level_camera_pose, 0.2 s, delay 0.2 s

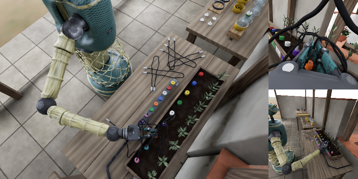R 63 944 152, 100 0 1, 1 0 -100, 11. Camera 1100, -5 91 41, 100 5 0
R516736288600500501501500400011

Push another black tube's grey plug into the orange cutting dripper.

R515738287600500501501500400000
